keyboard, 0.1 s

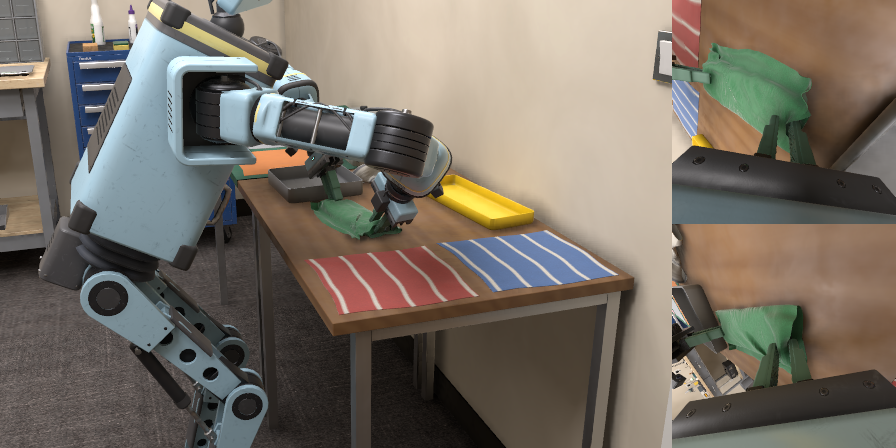R 84 574 1606, -33 77 55, 38 64 -66, 16. L -9 573 1791, 30 81 -50, -40 58 71, 16. Base. Camera 1381, 0 34 94, 100 1 0

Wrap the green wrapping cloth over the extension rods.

R> d1 s2 x8 L> f1 w2 x8
